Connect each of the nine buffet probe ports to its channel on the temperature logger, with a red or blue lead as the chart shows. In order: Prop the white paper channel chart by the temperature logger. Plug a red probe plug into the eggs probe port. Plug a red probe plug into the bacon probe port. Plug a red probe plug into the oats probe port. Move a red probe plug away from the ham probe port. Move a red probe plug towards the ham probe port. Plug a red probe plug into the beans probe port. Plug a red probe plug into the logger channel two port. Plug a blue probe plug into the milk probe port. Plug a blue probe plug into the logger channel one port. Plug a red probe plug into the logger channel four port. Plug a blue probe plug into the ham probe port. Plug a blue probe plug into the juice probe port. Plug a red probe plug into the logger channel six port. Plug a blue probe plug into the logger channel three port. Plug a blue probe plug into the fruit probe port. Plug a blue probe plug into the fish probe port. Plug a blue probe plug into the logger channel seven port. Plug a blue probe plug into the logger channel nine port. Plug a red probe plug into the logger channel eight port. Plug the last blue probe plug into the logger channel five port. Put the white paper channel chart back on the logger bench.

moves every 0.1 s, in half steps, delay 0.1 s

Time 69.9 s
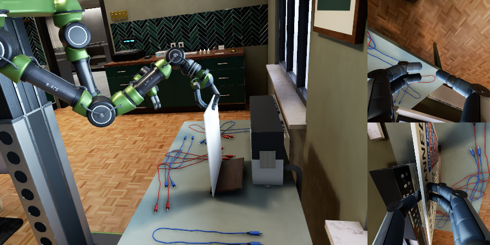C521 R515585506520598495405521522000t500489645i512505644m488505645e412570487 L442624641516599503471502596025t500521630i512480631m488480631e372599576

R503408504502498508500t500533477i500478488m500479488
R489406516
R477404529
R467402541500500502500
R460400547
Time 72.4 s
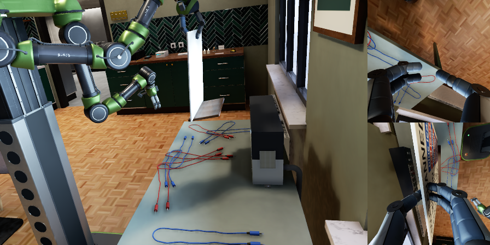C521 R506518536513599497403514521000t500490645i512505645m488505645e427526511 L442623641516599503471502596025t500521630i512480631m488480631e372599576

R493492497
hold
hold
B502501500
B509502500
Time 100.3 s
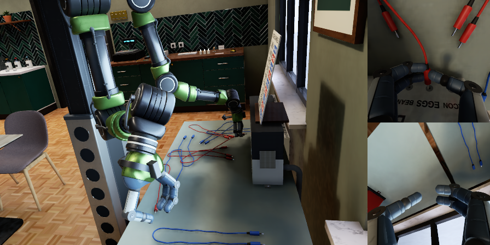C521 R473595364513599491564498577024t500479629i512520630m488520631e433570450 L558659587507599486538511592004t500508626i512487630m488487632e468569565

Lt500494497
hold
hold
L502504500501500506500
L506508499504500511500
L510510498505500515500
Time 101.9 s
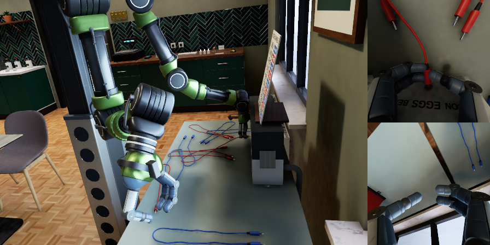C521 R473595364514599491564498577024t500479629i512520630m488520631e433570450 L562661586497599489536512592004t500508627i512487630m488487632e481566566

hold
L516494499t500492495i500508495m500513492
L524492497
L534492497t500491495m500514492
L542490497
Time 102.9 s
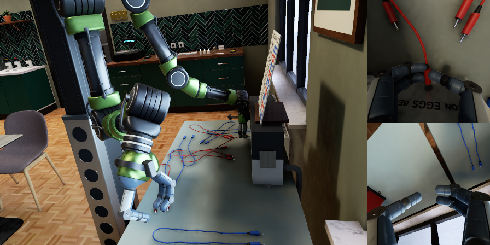C521 R471595364514599491564497577024t500479629i512520630m488520631e433570450 L562661586496599488535512593004t500508627i512487629m488487632e485564566

hold
hold
L509508502
L503506503
L495506505
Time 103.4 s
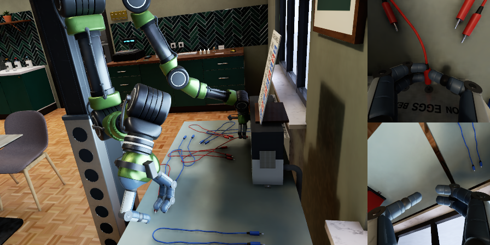C521 R472595364514599491564498577024t500479629i512520630m488520631e433570450 L561662586495599488536513593004t500508626i512487629m488487632e484565566

L489502504
L487500505
hold
hold
hold
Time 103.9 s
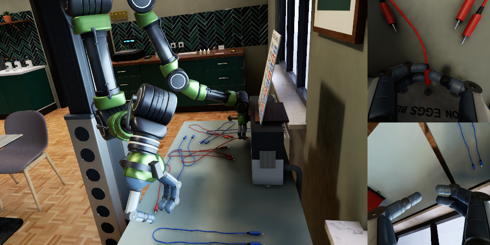C521 R474595364513599491564498577024t500479629i512520630m488520631e433570450 L561663586494599488536513593004t500508627i512487629m488487632e480566566

L496496501 B500500500
L500498500t500494497i500506497m500510494
Lt500498499i500502499m500503498
Lt500501500i500499500m500499500
Lt500502500i500498500m500498500
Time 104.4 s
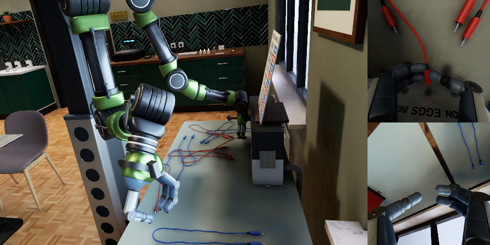C521 R473595364513599491564498577024t500479629i512520630m488520631e433570450 L560662586495599488536513593005t500508627i512487630m488486633e480566566

Lt500503500i500496500m500497500
Lt500505500i500495500m500495499
Lt500509501i500494500m500494498
Lt500509502i500497501
Lm500498499
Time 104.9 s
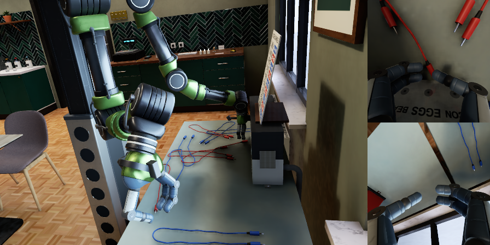C521 R473595364513599491564498577024t500479629i512520630m488520631e433570451 L560662586495599488536513593021t500518628i512480630m488480631e480566566

hold
hold
Lt500501501
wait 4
L498500500500490498500
L498502500499478494500
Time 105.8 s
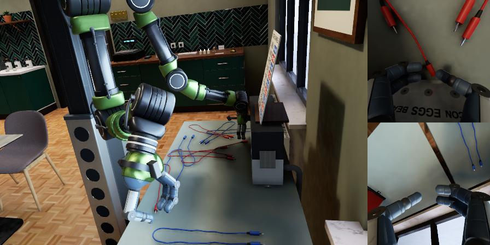C521 R473595364513599491564498577024t500479629i512520630m488520631e433570451 L560662586495599488536513593025t500521630i512480631m488479631e480566566

L496504499498466492500
L496504499498460490500
L496504499498456490500
L496504501498456490500
L496504499498456490500
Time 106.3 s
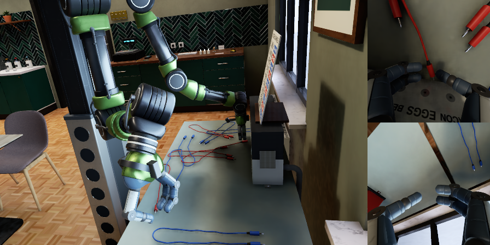C521 R473595364513599491564498577024t500479629i512520630m488520631e433570451 L560663586502599487516513598025t500521630i512480631m488479631e480566566

L496506499498456490500
L496510499498460490500
L496514499498466492500
L496518501499476494500
L496520501
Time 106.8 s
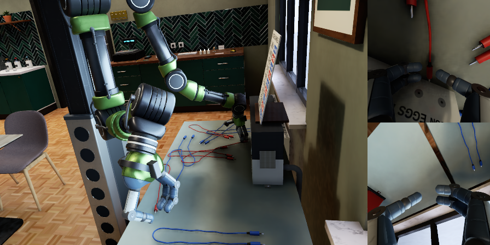C521 R473595364513599491564498577024t500479629i512520630m488520631e433570451 L560665585512598488488514598025t500521630i512480631m488479631e479566565

L496522501500492498500
L496522501
L496516501
L496510499
hold
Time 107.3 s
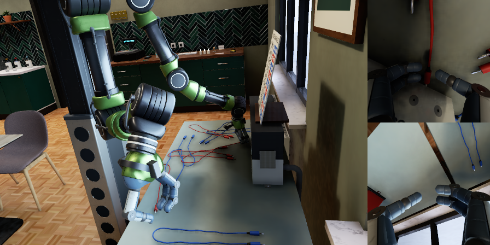C521 R473595364513599491564498577024t500479629i512520630m488520631e433570451 L559669586515598489481514597023t500520628i512480631m488479631e482566566

Lt500502502
hold
Lt500503503
Lt500497502i500505500m500505500
hold
Lt500497501i500505500m500505500
Lt500497502i500505500m500505500
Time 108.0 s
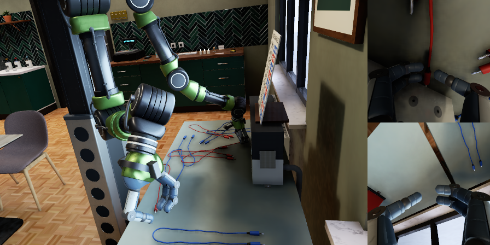C521 R473595364513599491564498577024t500479629i512520630m488520631e433570451 L559669586515598489481514597017t500517628i512483631m488483631e482566566

Lt500497502i500505500m500505500
Lt500497502i500505500m500505500
Lt500502502i500505500m500501500
Lt500501501i500501499m500501499
Lt500496498i500504497m500506497
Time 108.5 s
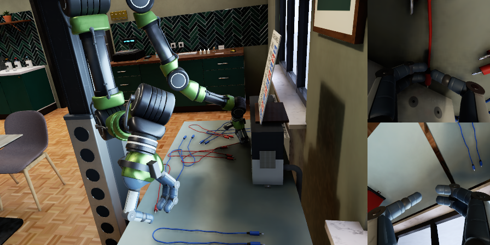C521 R473595364513599491564498577024t500479629i512520630m488520631e433570451 L559669586515598489481514597007t500512628i512489631m488487632e482566566

Lt500490495i500508495m500510495
Lt500487492i500511494m500512493
hold
hold
Lt500491495i500509495m500510495
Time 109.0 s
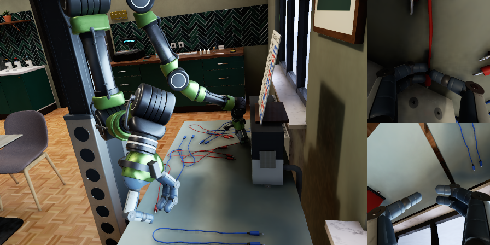C521 R473595364513599491564498577024t500479629i512520630m488520631e433570451 L559669585515598489481514597003t500510626i512491630m488489630e482566566

Lt500493497i500507496m500508496
Lt500496499i500505498m500506498
Lt500498500i500503498m500504498
Lt500499501i500502499m500503499
Lt500499500
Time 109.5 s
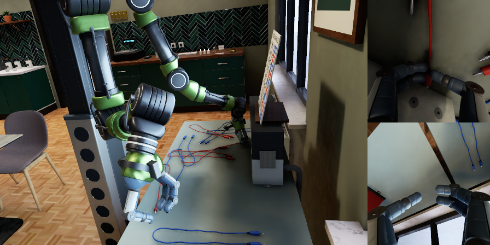C521 R473595364513599491564498577024t500479629i512520630m488520631e433570451 L559669585515598489481514597005t500511627i512490630m488488631e482566566

Lt500502500i500499499m500500499
Lt500507502i500494500m500495500
Lt500510502i500491500m500492500
Lm500492500
Lt500510503i500495500m500495500
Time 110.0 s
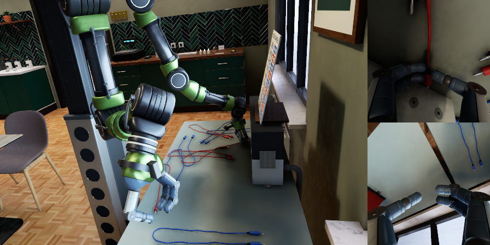C521 R473595364513599491564498577024t500479629i512520630m488520631e433570451 L559669585515598489481514597012t500514627i512485630m488484631e482566566

Lt500510504m500498500
Lt500510504
Lt500509504
Lt500509504
L497506503t500509505
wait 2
L497500503t500509505
L497494503
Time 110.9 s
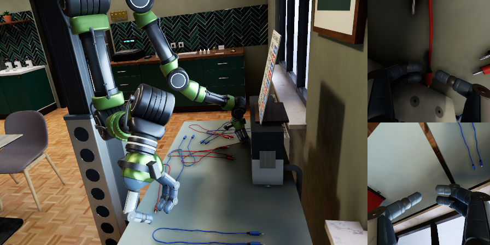C521 R473595364513599491564498577024t500479629i512520630m488520631e433570451 L559669585515598489481514597024t500520628i512480630m488480631e482566566

L497494505494500499500t500509505
L499500504489500498500
L498510502489500498500t500504503
L498520502
L498522500t500503502
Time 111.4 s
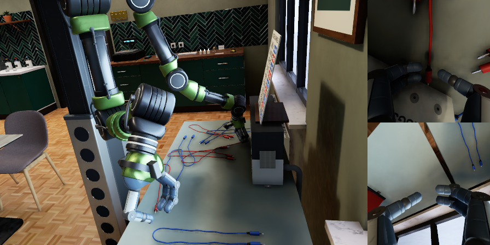C521 R473595364513599491564498577024t500479629i512520630m488520631e433570451 L560668586516598486481517597028t500524631i512480630m488480631e481566566

Lt500503503
L498520498
Lt500504504
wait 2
Lt500497502i500505500m500505500
Lt500497501
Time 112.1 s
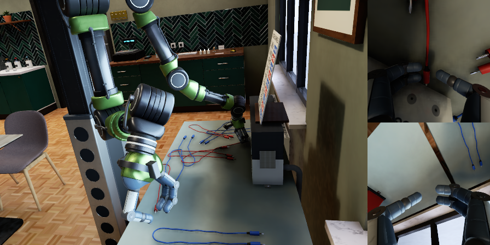C521 R473595364514599491564498577024t500479629i512520630m488520631e433570451 L559668586516598486481517597025t500521629i512480630m488480631e482566566

Lt500496501i500505500m500505500
Lt500498502i500505500m500505500
Lt500499503i500505500m500505500
Lt500499503i500505500m500505500
Lt500504503i500505500m500500499
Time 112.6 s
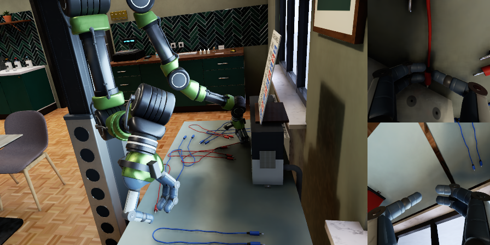C521 R473595364513599491564498577024t500479629i512520630m488520631e433570450 L560669586516598485481518597009t500513626i512487630m488487631e483566567

Lt500503503i500501500m500501499
Lt500498500i500504498m500505498
Lt500492497i500507496m500510496
Lt500489494i500510494m500512494
hold
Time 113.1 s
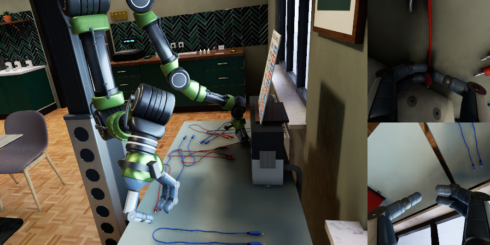C521 R473595364513599491564498577024t500479629i512520630m488520631e433570450 L560670586516597484481518596005t500511626i512490630m488489630e483565567

hold
hold
L496502499
L496498499
L496492499
L494486499500502500500
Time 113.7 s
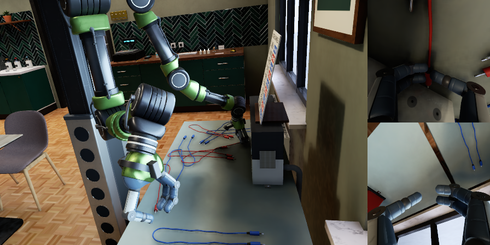C521 R473595364513599491564498577024t500479629i512520630m488520631e433570450 L560670586516597484481519596004t500510625i512490630m488489630e482566567

L490478502502510500500
L484474503504522501500t500493497i500507496m500508495
L478472505506532501500t500496499i500505497m500506497
L477472505506538501500t500498500i500503498m500504498
L473472506506540501500
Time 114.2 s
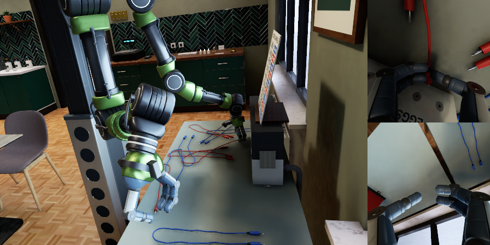C521 R473595364513599491564498577024t500479629i512520630m488520631e433570451 L557665586513598485493517598004t500511626i512490630m488489630e477567566

L473470506506542501500
L477470507508542500500i500504498m500505498
L480472504508540500500t500496498i500505498
L498482500506530499500t500495498m500506497
L512492497504520499500
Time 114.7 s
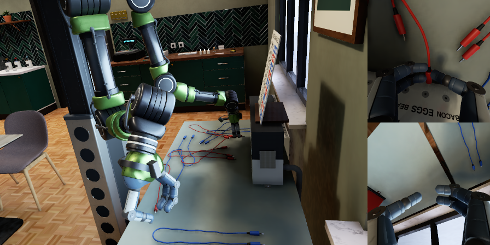C521 R473595364513599491564498577024t500479629i512520630m488520631e433570451 L553660587509599486521512597005t500512627i512490630m488490631e467569564

L520500496t500494498i500506497m500507497
L516502497500506500500
L508502498t500493496i500507496m500508496
hold
Lt500492495i500508495m500509495
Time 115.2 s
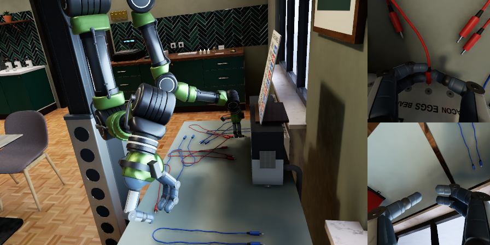C521 R473595364513599491564498577024t500479629i512520630m488520631e433570451 L556660586508599487527511596004t500511627i512490630m488490631e468569564

hold
Lt500491495i500509495m500510494
hold
hold
L506500499499500494500t500490494i500510494
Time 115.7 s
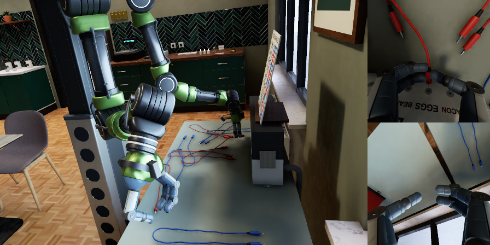C521 R473595364513599491564498577024t500479629i512520630m488520631e433570451 L556660586508599486527511596003t500511627i512491630m488490631e468569564

L512502497498502490500m500511493
L516504497497502486500
L518504496497502488500
L518502496
L518500496499500494500
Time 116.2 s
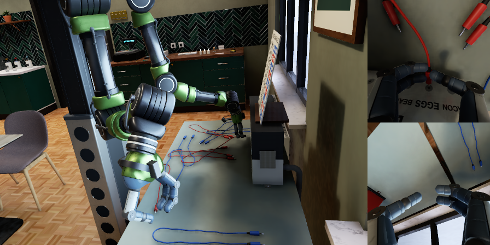C521 R473595364513599491564498577024t500479629i512520630m488520631e433570451 L559660586514598485529510595003t500510626i512491630m488490631e468569564

L520500496
L520498496500500498500
L514498497
hold
hold
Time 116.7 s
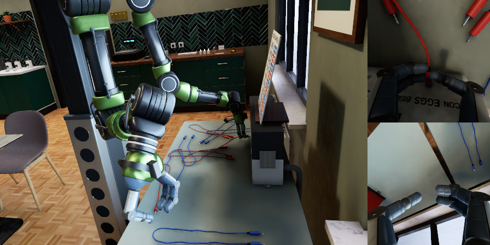C521 R473595364513599491564498577024t500479629i512520630m488520631e433570451 L562661585515598485529510595003t500510626i512491630m488490631e470569565

hold
hold
L514496499t500487491i500513492m500514491
L522494497t500486491
L530492496i500514492
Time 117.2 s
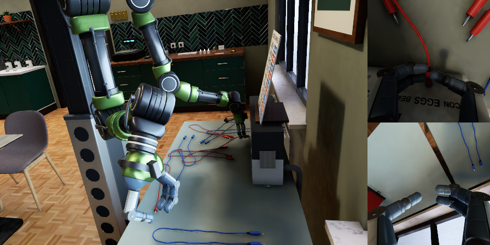C521 R473595364513599491564498577024t500479629i512520630m488520631e433570450 L563660585515598485529510595003t500510626i512491630m488490631e472568565

L530492496m500515491
L532490495
L530490496
hold
R502500500 L524494497
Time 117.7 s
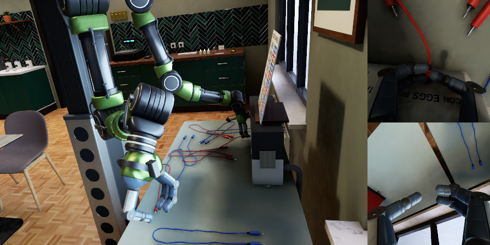C521 R472595364514599491564498577024t500479629i512520630m488520631e433570450 L565660585514598485529510595002t500510626i512492630m488490632e475568565

hold
L520496498
L512498497
L504500499
L496504499
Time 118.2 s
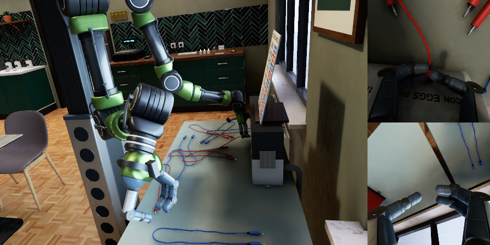C521 R472595364514599491564498577024t500479629i512520630m488520631e433570450 L565660585515598485529510595002t500510626i512492630m488490632e474568565

L488504501
L487504499
hold
hold
hold
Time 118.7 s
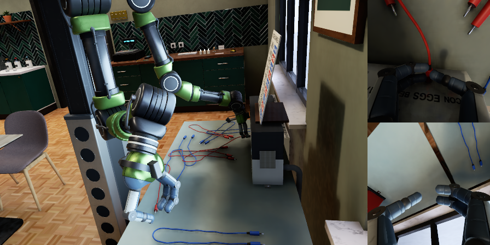C521 R473595364513599491564498577024t500479629i512520630m488520631e433570450 L565660585516598485529510595002t500510626i512492630m488490632e473568565

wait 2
L492500500t500487492i500511493m500513491
L496498499t500496497i500502496m500504495
Lt500507501i500492499m500494498
L496496501t500511503i500488500m500490499
Lt500512504i500488502m500489501
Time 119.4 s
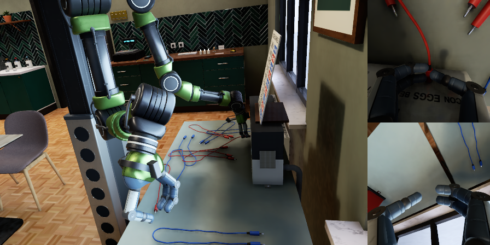C521 R473595364513599491564498577024t500479629i512520630m488520631e433570451 L564660585516598485529510595004t500511626i512490629m488489630e473568565

L498498500t500507502i500494501m500494501
Lt500502500
hold
hold
hold
